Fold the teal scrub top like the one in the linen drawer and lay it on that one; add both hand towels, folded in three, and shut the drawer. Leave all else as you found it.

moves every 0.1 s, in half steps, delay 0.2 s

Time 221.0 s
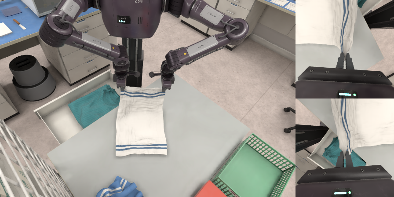C552 R480718436500599510502510401005e427603405 L542718437500599510499490599006e606611434

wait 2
R496510498503500499500e491512500 L497510496503500499500
R496520494504500500500e483528503 L495522491506500501500
R494530484509500500500e478540505 L494530486509500500500
R495536478512500499500e477544506 L494534479512500499500
R494536472512500499500e479542507 L496534471512500499500
R495530469512500499500e488530505 L494530466511500501500
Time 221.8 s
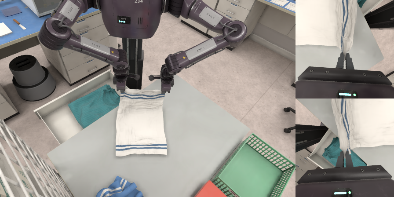C552 R480723433500599515502515401005e423611406 L542723434500599515498485599006e602614430

R498526463513500500500 L496528462513500502500
R498526459513500500500 L498526459513500500500
R498528459513500500500 L498526459513500500500
R499528462512500499500 L499528462513500500500
R500530464511500501500 L499530466512500499500
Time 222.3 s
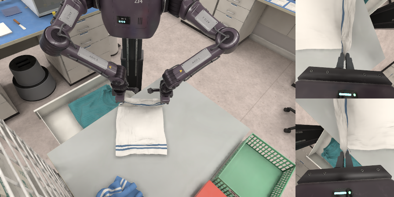C552 R479732422500596527502527404005e424617407 L541732423500596528499472596006e594618423

R500530464511500501500 L499530466511500501500
R498530468512500499500e526538506 L498530468511500501500
R496530471511500501500e532540507 L499530470510500498500
R496530476511500501500e540536509 L497530474510500498500
R500528478509500500500e541536511 L498528477509500500500
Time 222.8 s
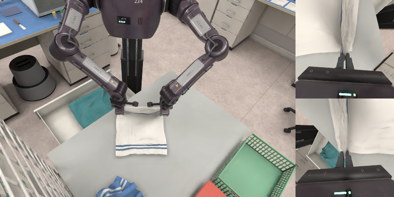C552 R479741412499592539502539408005e431625408 L541741413499592539499461592006e582625418

R499530479507500499500e542540514 L501528480509500500500
R500530482506500501500e548538517 L500528482507500499500
R499528484506500501500e555538520 L499526484506500501500
R497526488506500501500e558540526 L500524487506500501500e451536500
R497518492504500500500e552534525 L500520491504500500500e456534503
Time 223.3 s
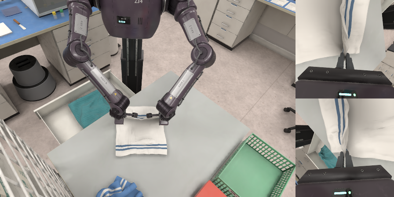C552 R479749406499589546502546411005e443635412 L541749407499588547499453588006e569632415

R499512497503500499500e541524520 L498514499503500499500
R499504502e526514511
Re513508504 L499498502
hold
hold
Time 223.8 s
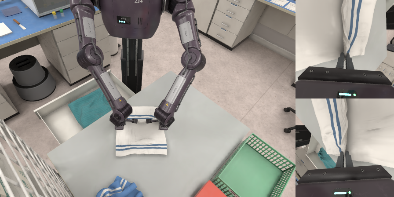C552 R480753403499587549502549413005e450640416 L541753405499587550499450587006e564636415

hold
hold
L500498504
R497496505
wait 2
R495502502491500500511 L500502500489500499511
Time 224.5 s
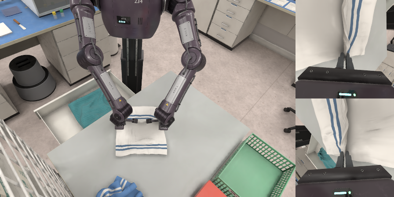C552 R480753403499587549502549413005e449640415 L541753404499587550499450587006e564636415

R495504497478500500525 L500504496478500500525
R497500492471500499500 L500500491473500500500
R500496487471500499500 L497498488473500500500
R501500480476500499500 L499500479476500499500
R501504471480500499500 L500504473480500499500
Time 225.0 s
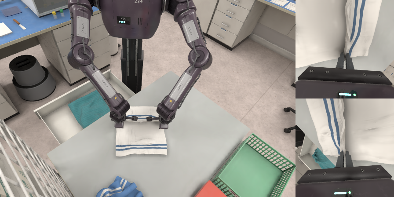C552 R479754402499594535502535406013e436637412 L542754403500594535499465594010e575633417

R501504467483500498500 L499504466482500500500
R499500466483500498500e501490494 L497500465482500500500
R497492465487500500500 L500492464485500499500
R498482463488500501510 L500482464488500501510
R500460464489500499500 L500460464491500500500
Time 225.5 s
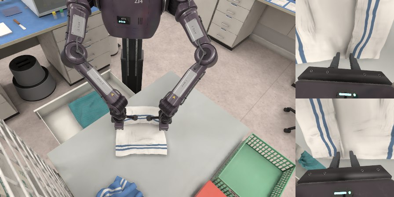C552 R480755393500598517502517402030e434634411 L542755394500598517499483598031e578631418

R499444466492500498500 L499442466491500500500
R497458479496500500500 L499458479
hold
hold
L499498502
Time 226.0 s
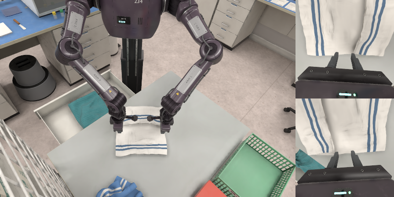C552 R480745385500599510502510401040e431628409 L542745386500599511499489599041e581626417

hold
hold
hold
R499498502
R500500500
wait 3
R501486489498500499500 L496488489498500499500
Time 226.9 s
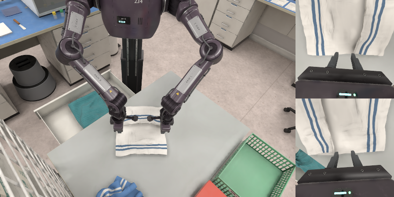C552 R480746384500599510502510401040e432629409 L542745385500599511499489599041e581626417

R504474473498500499503 L494476475
R507464459 L493462461e480480486
R509458451 L492456454498500499503e474476481
R511452445497500501500 L490452448
R509452444 L490454448498500499504
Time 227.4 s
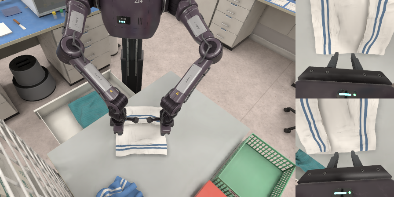C552 R482739375500600510502510401043e435625408 L541738377500600509499491600041e578622415

R511452445498500499500 L490452448497500501500
R510452447498500499500 L490452448497500501505
R508452446497500501500 L492452449
R508454448497500501503 L491454451498500499500
R506464461 L492464463
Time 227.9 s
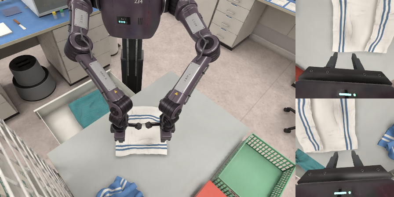C552 R485726359500600508502508400043e446620407 L538726362500600508499492600046e571616411

R503474475498500499500 L494474475498500499500
R502486492 L496486489
hold
hold
hold
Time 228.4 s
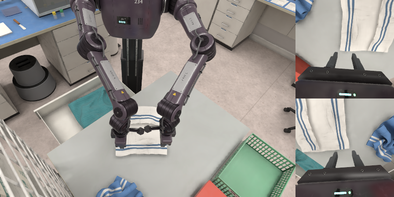C552 R487720352500600507502507400046e456620409 L537720355500600507499493600046e567614409

hold
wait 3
R494504508e498506499 L500506504e488508497
R494518508e498520499 L498520504e488522497
R495534506e505540503 L496534503e490540497
R497544505e511552505 L498544504e489552499
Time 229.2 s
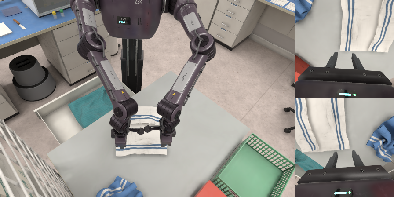C552 R487722352500600507502507400046e455622409 L537722355500600507498493600046e567616409

R497552505e516560508 L500554504e487558498
R496554507e517564511 L500556504e485558499
R496544507e511554505 L498546504e487552498
R496540507e507550504 L498540504e489548499
R496540507e507550504 L498540504e490548497
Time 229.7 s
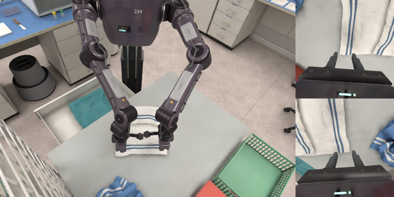C552 R487736352500600507502507400046e456636409 L537736355500600507498493600046e566630409

R496542507e507552504 L498542504e490548497
R496536507e504546502 L498536504e492546498
R496524507e496536498 L498524504e494538499
R495508506e502518501
Re507506504
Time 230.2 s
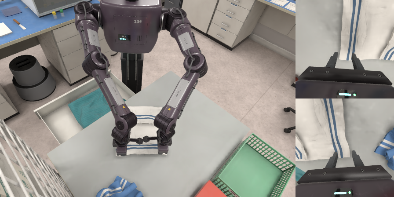C552 R487747352500600507502507400046e455647409 L537747355500600507499493600046e566641409

L500498504
hold
hold
hold
R496508507e507518504 L498508504e489516499
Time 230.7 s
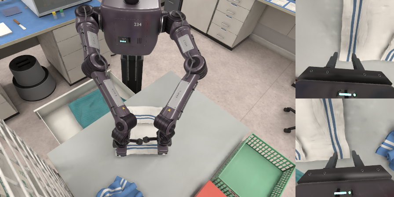C552 R487748352500600507502507400046e455646409 L537748355500600507498493600046e567641409

R496522507e507532504 L498522504e490530497
R496532507e507542504 L498532504e490538497
R496528505e507538504 L499528502e490536497
R496516505e508524506 L499516502
Re509510504
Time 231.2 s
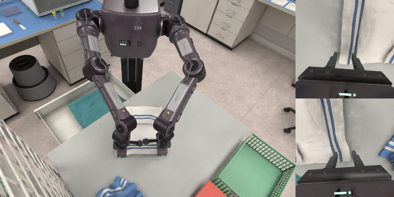C552 R487754352500600507502507400046e455653409 L537754355500600507499493600046e566647409

hold
hold
R496498507
R496498507500500500497 L498500504500500500497
R495502502 L500502500
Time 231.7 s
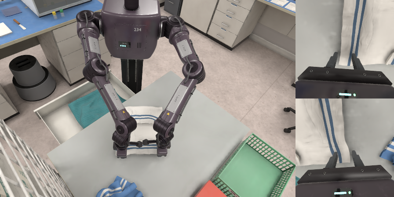C552 R487755352500600507502507400046e455653409 L537754355500600507498493600046e566648409

R493504496 L500504496
R497508496498500499500 L500510496
R497512501 L498516499
R497514505 L498516504
R496510507 L500512504
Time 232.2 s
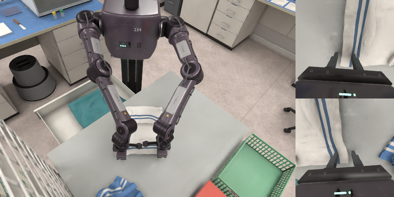C552 R487757350500600507502507400043e459657411 L537757354500600507499493600043e564650409

R496506507 L498506504
R496500507
hold
hold
R496500509502500501494 L499504506502500501494
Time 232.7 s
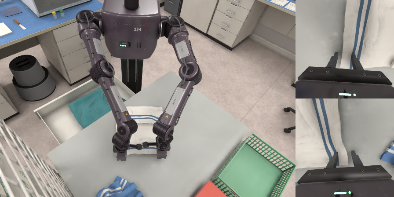C552 R486759350500600506502506400043e461659412 L537759354500600507498493600042e563651409

R496500513503500499488 L500504509502500501489
R497500514503500499500 L499504511504500500500
R497500516503500499482 L499504515504500500483
R495500515502500501500e498498499 L498504517504500500500
R496500513502500501492e498500499 L499502515504500500491
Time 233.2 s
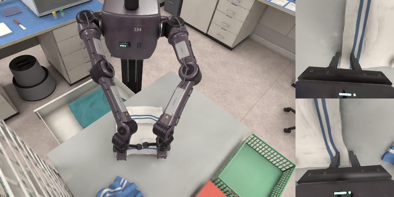C552 R487759351500600508502508400025e461659412 L537759354500600508498492600026e563651409

R497500516504500500500 L499502515
R496500513503500499495 L499502511503500499496
R496500513 L500502513504500500500
R496500513502500501493 L498502513504500500494
R495500515502500501494 L499502515503500499494
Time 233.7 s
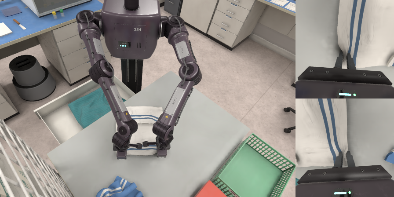C552 R486759353500599511502511401013e460658412 L537759356499599511498489599012e563652409

R499502515 L499502511
L500502509
hold
hold
hold
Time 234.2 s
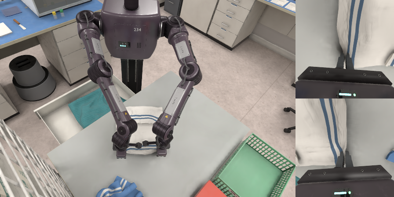C552 R486758353499599511502511401005e459658411 L537758357500599512498488599005e564651409

hold
R499492515 L500490509498500499500
R498478517496502498500 L499474511496500500500
R495462520492502498500 L498460513493500501500
R492448521491500500495 L497450519491500500500
R495446524491500500500 L498448523491500500500
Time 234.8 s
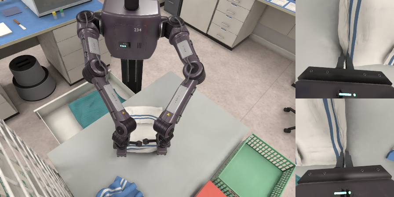C552 R486754355500600508501508400005e449652407 L537754359499600509498491600005e570648410

R498452530491500500500 L498452526491500500500
R499458535491500500500 L500458531491500500500
R499460539491498500500 L498460537491500500500
R498462541492498498500 L498464541492500498500e532476516
R497466543492500498500 L499468542492500498500
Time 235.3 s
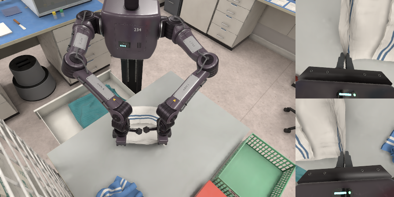C552 R486741363500600499502499400003e431641405 L537741366499600499498501600005e584640415

R497472547493500501500e472476502 L499470544493500501500
R497474547493500501500 L499472547493500501500
R499478548493500501500 L499476548494500499500
R498482550491500500500 L499482548494500499500
R498482550491500500500 L499482548491500500500
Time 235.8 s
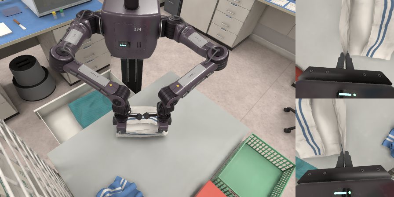C552 R485734376500600492502492400003e422636406 L537734378500600492498508600005e593635421

R497484552494500499500 L498484550491500500500
R496490554494500499500 L497488552494500499500
R496494554493500501500 L499494553494500499500
R497498552493500501500 L499498553494500499500
R499500553491500500500e500500500 L499500553494500499500
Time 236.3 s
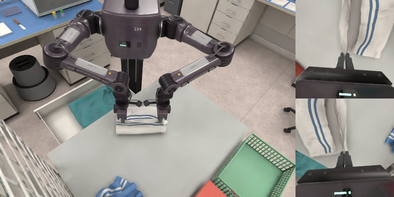C552 R485730390501599485502485401003e417634407 L536730392500599485498515599005e600635427

R498502555491500500500e510496498 L500502551491500500500
R499504553491500500500e514486498 L497502552491500500500e508500506
R497508552493500501500e524480496 L499506553492500498500
R497510552493500501500e522492495 L498510550492500498500
R498516550491500500500e525508494 L499518548491500500500
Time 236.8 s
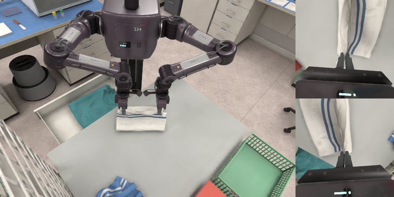C552 R484732404500597477502477403003e420632406 L536731406500597477498523597005e603636430

R496522549491500500500 L498522546491500500500
R498526546491500500500 L499526544491500500500
R497530543489500499500 L498530541491500500500
R498536537489500499500 L498534537491500500500
R498540532488500501500 L498538532489500499500
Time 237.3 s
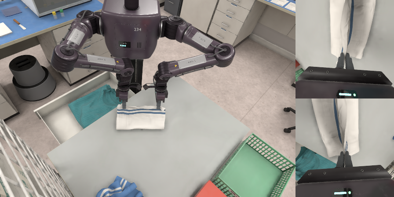C552 R484738416501595469502469405003e429637405 L536738418500595469498531595005e603642431

R497544525488500501500 L497544525489500499500
R497544519489500499500 L497544519489502499500e515540523
R498538513491500500500 L498536513491500500500e518530527
R499526506 L500526509494500499500
R498512504497500501500 L499512502
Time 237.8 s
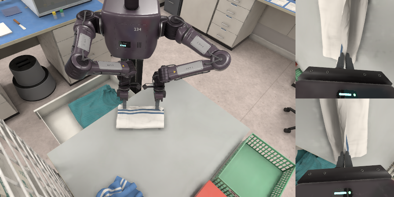C552 R484750422501592460502460408003e440647405 L535750424501592461498539592005e605652434

R496504503 L497502501
hold
hold
R499504502504502500511 L499504502506500501509
R499508502512500499527 L499510502511500501525
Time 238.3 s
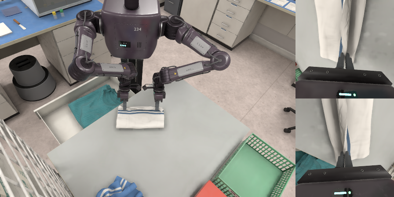C552 R484752423501591459502459409003e441649405 L535751424501591459499541591005e605652434

R499510506518500500500 L498510508516500499500
R497508514521500499540 L499506515521498499539
R497506519522500500536 L499504520522498500500
R499502520522500500532e474488498 L499504520522500500525
R501500516518500500500e480492499 L499502515520500501500
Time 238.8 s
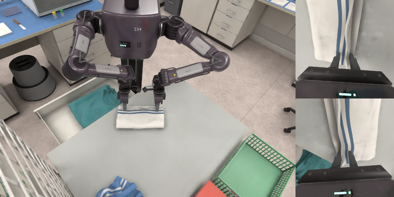C552 R484754425500597475502475403036e432648405 L536754427500597475498525597043e604653433

R500502513513500500500e484500501 L498500513515500501500
R498510508509500500500 L498510508
R498518504 L498518504
R496520503 L499520502
R498516504 L497514501
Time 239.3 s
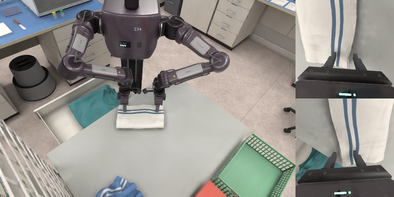C552 R484756427500599486502486401054e429648405 L536756429500599486498514599054e603653432

R499508502 L497508501
hold
hold
R498506499498500499494 L498506499498500499494
R497506496496500500488 L497506496496500500489
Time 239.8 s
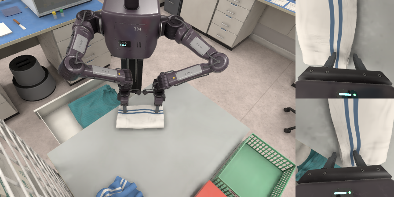C552 R484758427500599486502486401054e430650406 L536758429500599486498514599054e603654432

R499506493496500500500 L498506495496500500500
R498506490494500499483 L498506490496500500483
R497506488494500499500 L497506488493500501500
R498506486493500501477 L499504488493500501484
R499504488493500501500 L499504493494500499500
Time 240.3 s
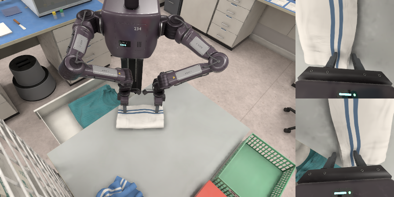C552 R484758427501599483502483402042e430650406 L536758428500598482498518598037e603654433

R499504493494500499491 L498504495496500500492
R498504490494500499500 L499504493496500500500
R498502495496500500493 L499502493496500500492
R497502492496500500500 L500504491494500499500
R499504488494500499490 L502504487494500499492
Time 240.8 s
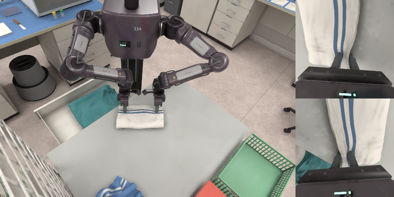C552 R484758425501598478502478402020e431650405 L535758427500598478499522598020e603655433

R500504487494500499500 L500504487494500499500
R499504488496500500493 L502504492496500500494
R500504487496502500494 L503502490498498499494
R499506488497502501495 L503504488498498499500
R500506491498500499495 L501504489
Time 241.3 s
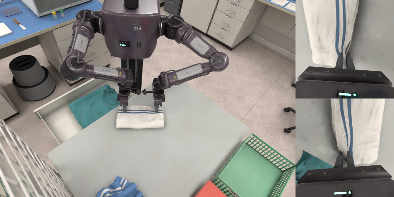C552 R484757423501597475502475403010e432649405 L535757425500597475498525597009e603655434

R500506491498500499495
hold
R499506493
hold
L502502492
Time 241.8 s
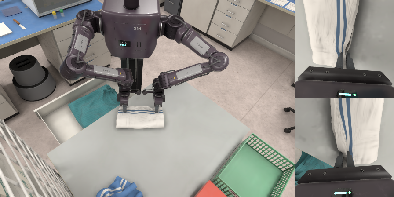C552 R484757423501597475502475403010e431649405 L535757425500597475498525597009e604655434

hold
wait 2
R500494491 L502492492
R499482488e499480497 L502480487
R497468488 L503466486501500498500
R499456488500500500500 L502456487
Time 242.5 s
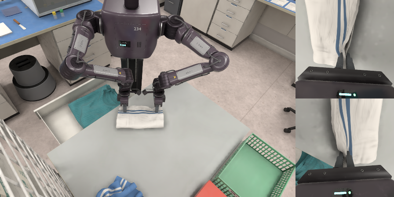C552 R484755421501597474502474403009e431648405 L535755423500597475498525597008e604654434

R499452488502500501500 L499452488
R496454489 L499452488e497472492
R496456485 L498456486
R499458484 L498458481
R498458481 L499458479502500501500
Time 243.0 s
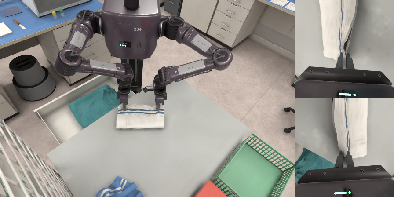C552 R484743417501597475502475403009e427639405 L536743419500597475498525597008e604647432

R499458479500500500500 L499458479
R500460478e482466505 L500460478
R498460477 L499460475499500497500
R497462474 L500462473
R496462471 L499462470
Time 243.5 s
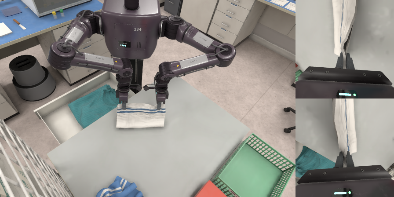C552 R485732411501597475502475403009e423630406 L536732412500597476498524597008e605641433

R499462470 L500462469
R500464469 L500464469e494466495
R499466466 L499466466e492456494
R496468467 L500466464e495466497
R497474474 L498472472e496478498
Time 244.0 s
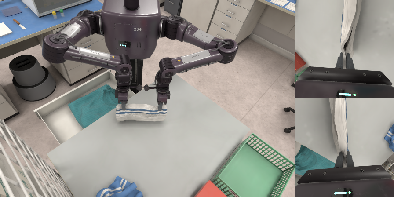C552 R485722402500597475502475403009e419624408 L536722403500597476498524597008e604632432

R498482481 L498482481e494484495
R499490493 L500492491e495492496
Le498496499
R498500504
hold
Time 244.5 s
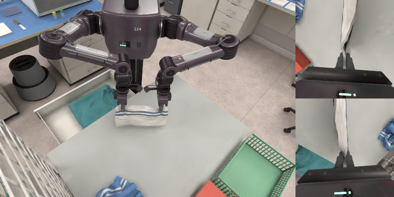C552 R485718397501597475502475403009e417622409 L536718398500597476498524597008e603628432

hold
hold
L499498502
hold
hold
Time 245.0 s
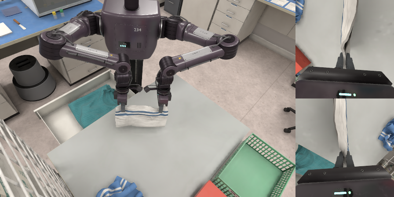C552 R485718397501597475502475403009e417622409 L536718398500597476498524597008e603628432

hold
hold
hold
hold
hold
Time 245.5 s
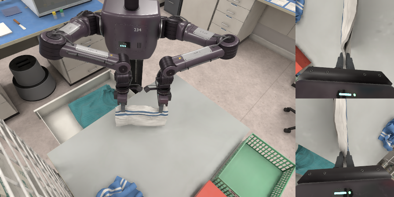C552 R485718397501597475502475403009e417622409 L536718398500597476498524597008e603628432

hold
hold
hold
hold
hold
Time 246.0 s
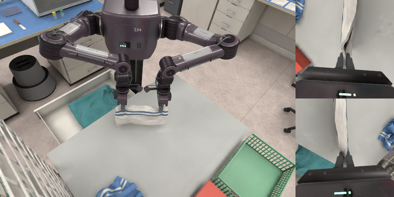C552 R485718397501597475502475403009e417622409 L536718398500597476498524597008e603628432

hold
hold
hold
hold
hold
